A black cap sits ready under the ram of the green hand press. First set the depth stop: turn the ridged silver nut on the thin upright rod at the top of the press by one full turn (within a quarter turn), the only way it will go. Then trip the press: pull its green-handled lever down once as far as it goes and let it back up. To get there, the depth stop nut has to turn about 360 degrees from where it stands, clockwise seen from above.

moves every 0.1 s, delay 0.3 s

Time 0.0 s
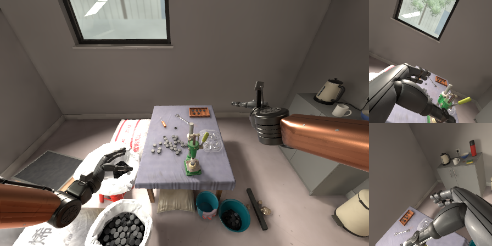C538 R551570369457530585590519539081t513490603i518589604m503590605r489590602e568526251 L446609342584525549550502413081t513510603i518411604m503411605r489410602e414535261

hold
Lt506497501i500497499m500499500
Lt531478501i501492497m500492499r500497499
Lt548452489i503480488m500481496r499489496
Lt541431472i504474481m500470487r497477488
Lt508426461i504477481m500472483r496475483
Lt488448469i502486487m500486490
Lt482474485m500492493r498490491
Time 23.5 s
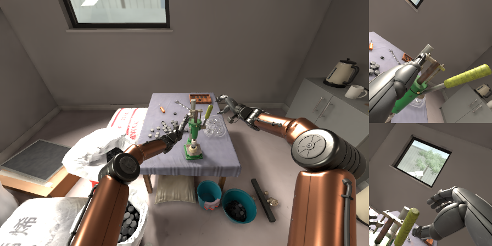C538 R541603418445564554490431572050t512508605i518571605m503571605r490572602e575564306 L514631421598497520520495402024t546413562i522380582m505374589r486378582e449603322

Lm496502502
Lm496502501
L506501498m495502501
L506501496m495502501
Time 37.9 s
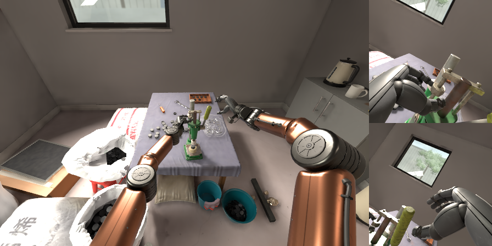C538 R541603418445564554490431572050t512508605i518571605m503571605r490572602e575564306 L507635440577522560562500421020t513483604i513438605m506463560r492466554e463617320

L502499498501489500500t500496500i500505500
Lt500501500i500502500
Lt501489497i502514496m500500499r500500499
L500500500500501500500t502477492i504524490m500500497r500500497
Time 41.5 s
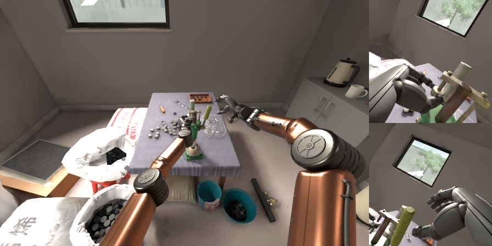C538 R541603418445564554490431572050t512508605i518571605m503571605r490572602e575564306 L507635440557522579581500441008t513476604i513448604m505464557r492466551e471619318

L499500501500509500500t502478492i504520491m500499499
Lt502479493i503518493m500499499r500499499
Lt502480493i503517493m500499499
Lt502481494i503516494r500499499
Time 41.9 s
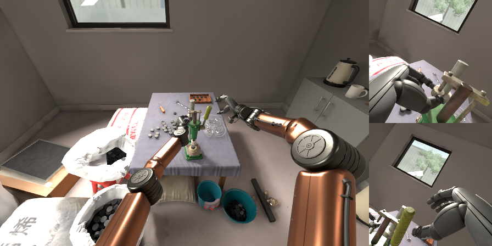C538 R541603418445564554490431572050t512508605i518571605m503571605r490572602e575564306 L507635440568523570572500431008t513477604i513449604m505464554r492465548e465619320

L502500500500502500500
L502501501500508500500i503515494
L501500501500511500500
L502500500500507500500
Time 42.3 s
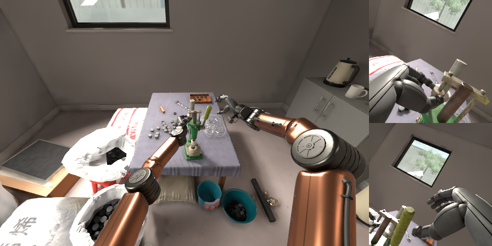C538 R541603418445564554490431572050t512508605i518571605m503571605r490572602e575564306 L506635440569523569571500430008t513476604i513449604m506462553r492464547e464619320

Lt501480493i502517493
L503499500t501479492i502518492
hold
hold
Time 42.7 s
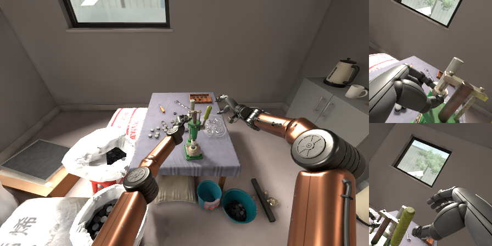C538 R541603418445564554490431572050t512508605i518571605m503571605r490572602e575564306 L506635440575522562563500423008t514476604i514449604m506462553r492464547e463618320

L503501499500504500500
L504504498499508500500t502478492
L503503499499509500500i504519492
L502501499500506500500i504520491
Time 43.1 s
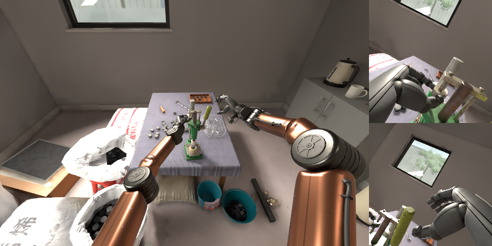C538 R541603418445564554490431572050t512508605i518571605m503571605r490572602e575564306 L506635440576522561563500422008t513476604i513449604m506462553r492464547e463618320

L503499499i501522490
Lt501476490i501525488
Lt502477490i503524489
Lt502482493i502519492
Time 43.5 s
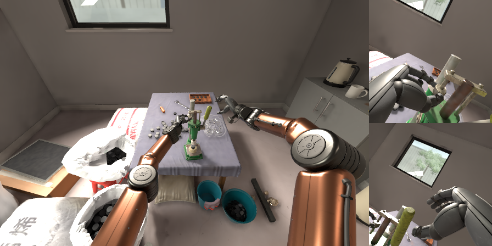C538 R541603418445564554490431572050t512508605i518571605m503571605r490572602e575564306 L506635440581522554555500417006t514474604i515448604m506462553r492464547e464616320

Lt501493498i501508498
Lt500501500i501499500
L505502499500499500500t500503500i501497500
L505500499500497500500t500505500i501496500
L504498500500494500500
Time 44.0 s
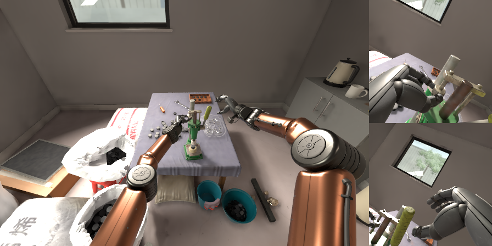C538 R541603418445564554490431572050t512508605i518571605m503571605r490572602e575564306 L506635440581522554555500417008t513475604i514447605m506462553r492464547e464616320

L503497501501491500500
L502499499500486500500
L501499497500482500500t499497501i498498500m500501509r500502508
L500498497501481500500i498498500r500502509
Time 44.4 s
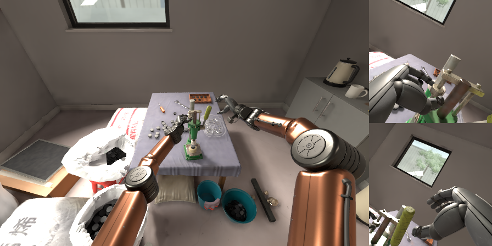C538 R541603418445564554490431572050t512508605i518571605m503571605r490572602e575564306 L507635440576522561562500422014t513479604i515442605m506462553r492464547e465618320

L502498498501482500500
L502498498500489500500t500496500i499499500
L501499499500496500500t501493498i501507499r500500499
Lt502483494i502518495m500500498r500500498
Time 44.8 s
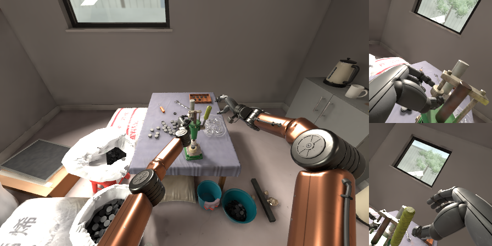C538 R540603418445564554490431572050t512508605i518571605m503571605r490572602e575564306 L507635440557522579581500441013t512477605i513440605m506464561r492466555e472619318

Lt503473488i504527489m500500497r500500497
L499499500500501500500t503470486i504528488
L499499500500503500500i505528487m500500497r500500498
L498500502500509500500r500500498
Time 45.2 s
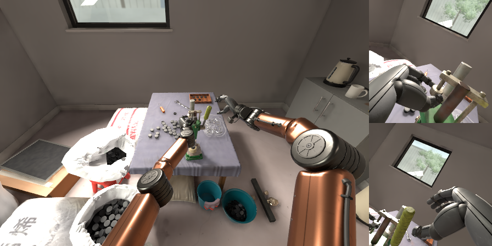C538 R540603418445564554490431572050t512508605i518571605m503571605r490572602e575564306 L507635440555522581583500444007t513473604i513445604m506463560r492466553e475618318

L498501503500516500500t504470485m500500497r500500498
L498501503500518500500t504471486i505526489r500500498
L499502503499518500500t503475489i504521491m500500498
L499501502500513500500t501489497i502509498m500500501
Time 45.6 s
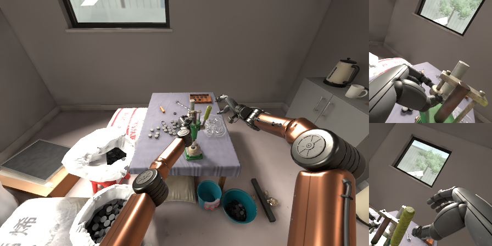C538 R541603418445564554490431572050t512508605i518571605m503571605r490572602e575564306 L507635440565522573575500434007t513474604i513446604m506463557r492466551e468620319

Lt499500500i499499500r500500501
Lt499502500i498497500
Lt499503499i499495500
hold
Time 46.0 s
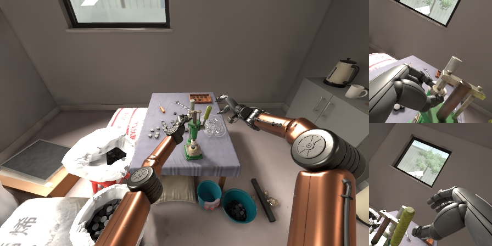C538 R541603418445564554490431572050t512508605i518571605m503571605r490572602e575564306 L507635441577522560562500421009t513476605i514446604m506463556r492466550e466618320

Li500499500
Lt500504500m500500502r500500502
Lt500503501i500500501m500500504r500500503
Li500499501m500500504r500500503
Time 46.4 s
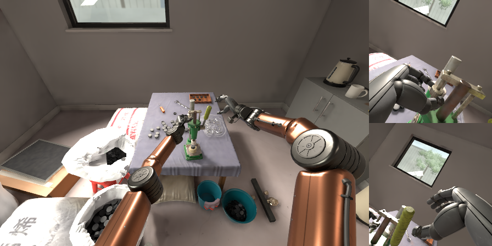C538 R541603418445564554490431572050t512508605i518571605m503571605r490572602e575564306 L507635441577522560562500421014t513479604i513442604m506463557r492466551e467617320

L500499499i500498501m500500502r500500503
Lm500500502
hold
hold
L501500499500499500500
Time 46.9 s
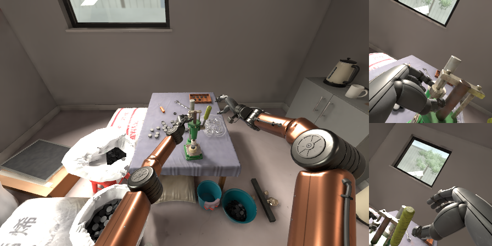C538 R541603418445564554490431572050t512508605i518571605m503571605r490572602e575564306 L507635440577522560562500421018t513482605i513440605m506464561r492466555e465618320

L500500498500496500500
L500500497500490500500
L500498497500484500500t500494500i500506500
L502497497500481500500
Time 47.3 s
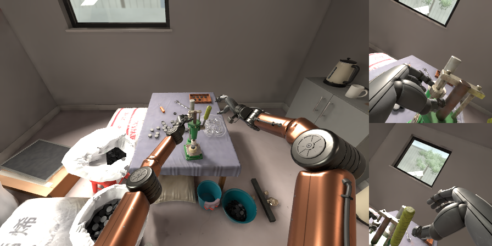C538 R541603418445564554490431572050t512508605i518571605m503571605r490572602e575564306 L507635440576522561563500422018t513482605i513440605m506464562r492466555e464619320

L503498497500482500500t500494500i500506500
L502499498501489500500i500502500
Lt501493498i502509498r500500499
L500500500500500500500t501484494i503519493m500500498r500500497
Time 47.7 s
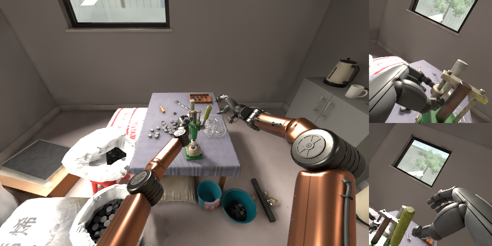C538 R541603418445564554490431572050t512508605i518571605m503571605r490572602e575564306 L507635440559522577579500439011t513477605i512443606m506464562r492466555e471620318

Lt502480492i504522491m500500497
L501499500500502500500t502481493i503519493r500500498
L501499500500504500500t502480492i503521492m500500497r500500498
L500499502500510500500t502478491i503523490r500500498e486507501
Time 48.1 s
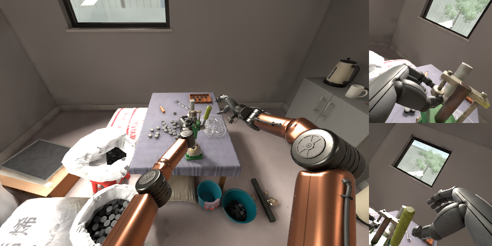C538 R541603418445564554490431572050t512508605i518571605m503571605r490572602e575564306 L507635440554522581583500444007t513475604i513446605m506464561r492466553e474619318

L500500503500516500500m500500497r500500498
L500501503500519500500t502479492i504521491r500500498
L501501502500519500500t502484495i503515495
L501501501500512500500t501494499i501505499m500500501r500500501
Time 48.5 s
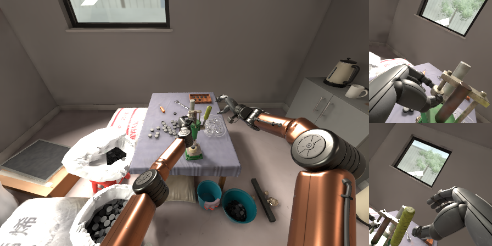C538 R541603418445564554490431572050t512508605i518571605m503571605r490572602e575564306 L507635440562522575577500436007t513474604i513447605m506464558r492466551e468621319

Lt499501500i499499500
L503500500500500500500t499502500i499497500
L503500499500497500500t499504500i499495500
L501499497500490500500t500506500i500496500m500500502r500500502
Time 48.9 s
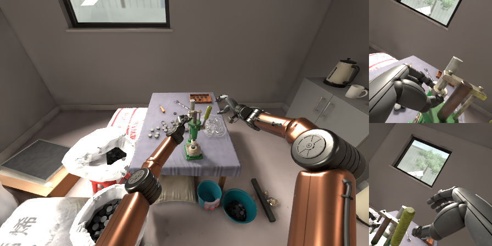C538 R541603418445564554490431572050t512508605i518571605m503571605r490572602e575564306 L507635440576522561562500422009t514476604i513446605m506464557r492466550e465619320

L500498496500484500500t500496500i500499500m499500505r500500505
R500499499 L500497497500481500500t500490498i501509498m499500504r500500503
L502498498500482500500t502479494i503520494m499500500r500499500
L502499499501489500500t500502500i500503500m500500501r500500501
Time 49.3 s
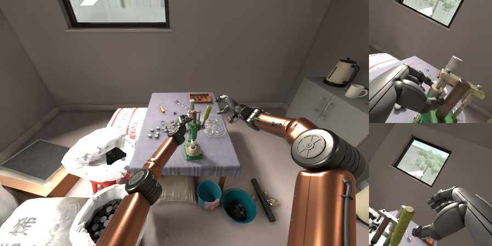C538 R541603418445564554490431572050t512508605i518571605m503571605r490572602e575564306 L507636440570522568570500428016t513480604i512440605m506464558r492466552e466622319

Lt501492498i501507498m500500501r500501500
Lt503480493i503519493m500500499r500500498
Lt504469486i505529487m500500497
R500500500 L499499500500501500500
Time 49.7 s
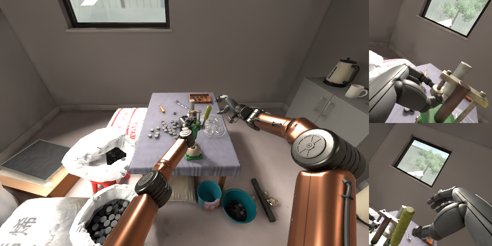C538 R541603418445564554490431572050t512508605i518571605m503571605r490572602e575564306 L507635440555522581583500444009t512475604i513444605m505464561r492466555e474620318

L499500501500504500500i505528487m500500497r500500498
L499500502499510500500r500500498
L499501503499516500500i505527488m500500497r500500498
L499502504500519501500t505473488i505525489r500500498
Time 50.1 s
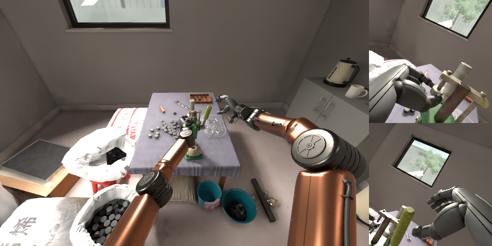C538 R541603418445564554490431572050t512508605i518571605m503571605r490572602e575564306 L507635440556522580582500443006t512473604i513446604m505464558r492466552e472620318

L500502503500518501500t503478491i503519492
L501501502500512500500t500491497i501507498m500500501r500499500
Lt499500500i500499500r500500501
L503501499500500500500t499502500i500496501
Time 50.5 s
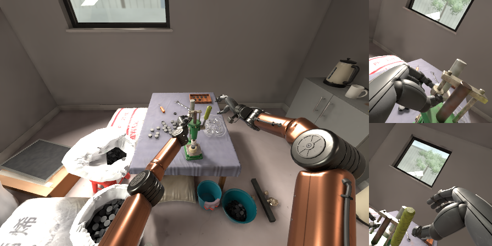C538 R541603418445564554490431572050t512508605i518571605m503571605r490572602e575564306 L507635441572523565567500426006t513474604i513447604m505464555r492466550e465620320

L502500499500497500500t499503500i500495501
L502500498500491500500i500497500
L501499496500485500500t500496500i500499500m500500506r500501505
L500498497501482500500t501488497i501510498m500500505
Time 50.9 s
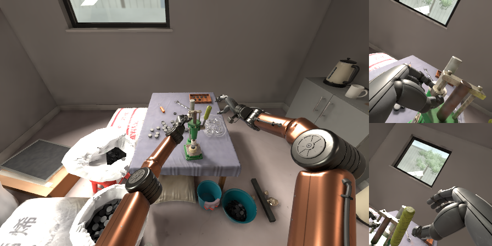C538 R541603418445564554490431572050t512508605i518571605m503571605r490572602e575564306 L507635440576522562563500422011t512477604i513443605m505464556r492466550e465620319

R500499500 L502498498501482500500t503476492i503522493m500499501r500500501
L502498498500488500500t504469485i505529486m500500497r500500497
Lt504470486i505528487
Lm500500497r500500498
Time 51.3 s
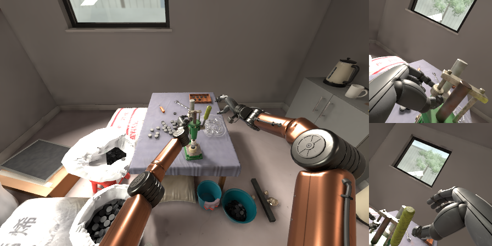C538 R540603418445564554490431572050t512508605i518571605m503571605r490572602e575564306 L507635440560522577579500438008t512475604i513445605m505464561r492467554e472621318

L499499500i505529486r500500498
R500499499 L499499500500501500500m500500497r500500498
L499499500500503500500t505473487i505528487r500500498
L499500502500509500500
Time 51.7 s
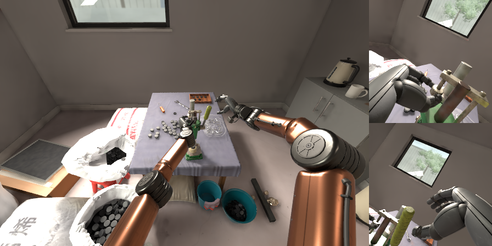C538 R541603418445564554490431572050t512508605i518571605m503571605r490572602e575564306 L508635439555522581583500444006t512473603i513445605m505464557r492466551e474620317

L498500503500515500500t505474488i505526488m500499498r500499499
L498501503500518500500i504525489r500499499
L500501503500518500500t504476490i504521491
L500500502500513500500t501488497i501509498m500500501
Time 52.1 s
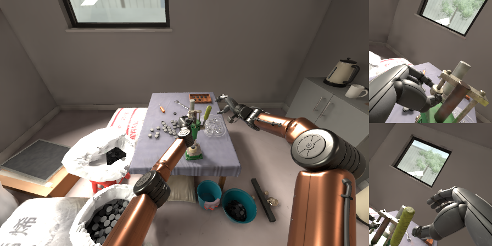C538 R541603418445564554490431572050t512508605i518571605m503571605r490572602e575564306 L507635440562523575577500436006t512474604i513446604m505464554r492466549e468622319

Lt498500500i497499501m500501501r500501501
R500500500 Lt498501500i499496501
Lt499503499i499495500
hold
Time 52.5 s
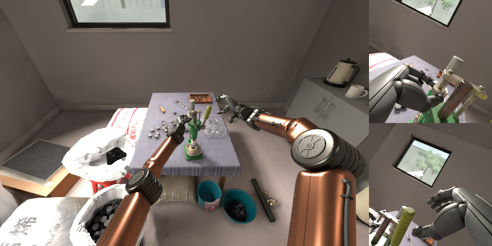C538 R541603418445564554490431572050t512508605i518571605m503571605r490572602e575564306 L507635440576522561562500422009t513476604i514447604m505463554r492466548e465619320

hold
L500499500t500503500m500500503r500500502
R500500500 Lm500500505r500500504
L501500499t501502501i500499501m500500505r500500504
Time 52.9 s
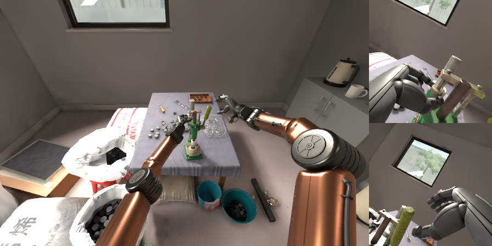C538 R541603418445564554490431572050t512508605i518571605m503571605r490572602e575564306 L507635440577522560562500421014t512479604i513442605m505464554r492466549e465619319

L501500499500497500500m500500505r500500504
L500499498500493500500m500500502
R500499499 L499498497500487500500m500500502
L498497496501482500500t500495500i500506500m500499502r500500501
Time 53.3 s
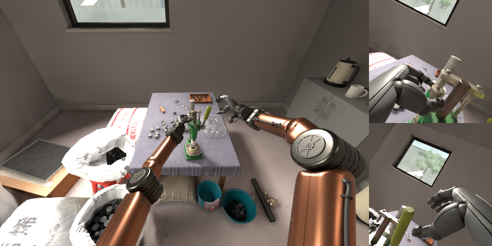C538 R541603418445564554490431572050t512508605i518571605m503571605r490572602e575564306 L507636440576522561562500422017t512481604i512440605m505464559r492467553e466619319

L501498496501481500500
L503499497501483500500t500495500i500506500
L502499499500490500500t500496500i500504500
Lt500499499i500504499
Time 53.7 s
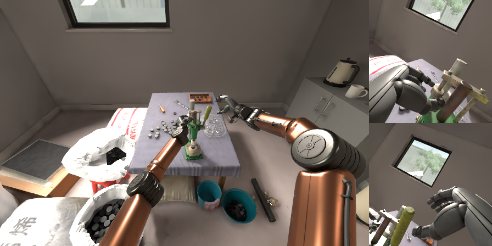C538 R541603418445564554490431572050t512508605i518571605m503571605r490572602e575564306 L507635440562522575577500436014t513479605i513443606m505464562r492467555e469623318

Lt501488496i502515495m500500498r500499499
L500500499500501500500t502478492i504523491m500500497r500500497
L501499500500503500500t503477492i504522491
L500500501500507500500i504522491m500500497r500500498
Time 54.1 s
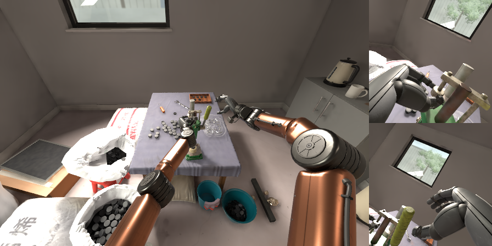C538 R541603418445564554490431572050t512508605i518571605m503571605r490572602e575564306 L507635439552522582585500447010t512477604i513446606m505463562r492467555e475619317

L500500503500513500500r500500498
L501500504500518500500t502480493i503520492m500500497r500500498
L501501504500519500500t501481494i502518493r500500498
L502501503500517500500t501485496i501515495
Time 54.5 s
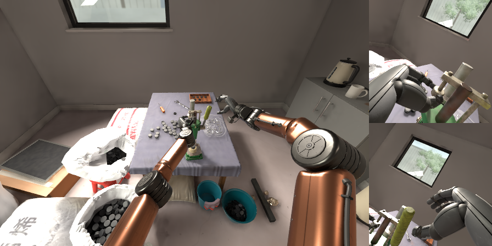C538 R541603418445564554490431572050t512508605i518571605m503571605r490572602e575564306 L507635440558523578580500440007t513475604i514447605m506463559r492466552e470622318

L502499501501511501500t500494498i500506498m500500501r500499500
L502500501t499500500i500499500r500500501
L503501499500499500500t499502500i500497500
L502500498500495500500t500504500i500496500
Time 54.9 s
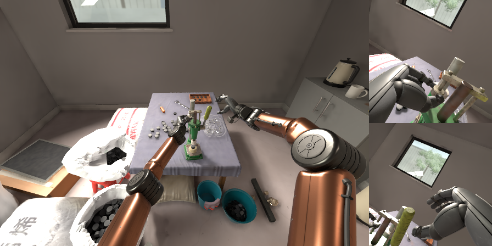C538 R541603418445564554490431572050t512508605i518571605m503571605r490572602e575564306 L507635441575522562564500423009t514476605i514447605m506463556r492466550e465620320

L500498497500490500500t500505500i500495500m500500502r500500502
L499497496500484500500t499495500i498500500m500500505r500500504
L500498496500481500500t500490498i499508498m500500504
L502499497500481500500t501480494i501520494m499500500r500499500
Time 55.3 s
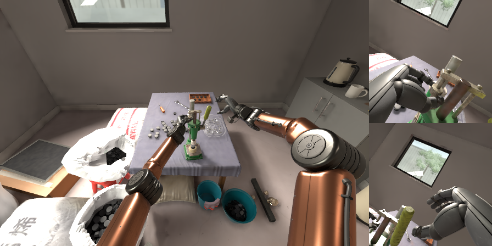C538 R541603418445564554490431572050t512508605i518571605m503571605r490572602e575564306 L507636440573523565566500425014t513479605i514442606m505463558r492466551e465622319

L502498498501488500500t500501500i500502500m500500501r500500501
Lt501490497i502509497m500501500r499500500
L500499500500499500500t503478492i504521492m500500498r500500498
L500499500500500500500t504469486i505529486m500500497
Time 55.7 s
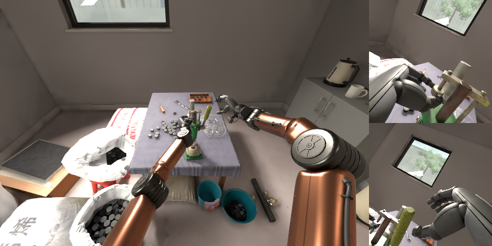C538 R540603418445564554490431572050t512508605i518571605m503571605r490572602e575564306 L507635439554523581583500445007t512474604i513445605m505463561r492466554e474621317

L500499501500502500500m500500497
L500499501500505500500m500500497r500500498
L500500503500511500500t504472487i504526488r500500498
L500500505500517500500t504474488i503524489m500500497r500500498
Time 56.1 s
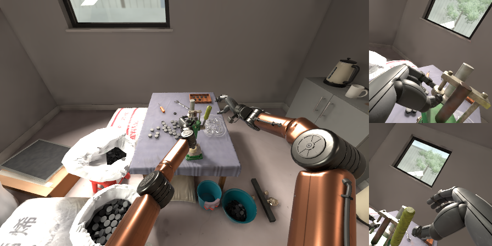C538 R541603418445564554490431572050t512508605i518571605m503571605r490572602e575564306 L507635439553522582584500446005t512473604i514447604m505463559r492466552e474621317

L500501505500519500500t504475489i503521491r500500498
L502502504500518500500t504477491i503519493m500500498r500500498
R500501501 L502500503500513500500t501487496i500510496r500500499
L503498502501507500500t497499500i496501500m500500501r500500501
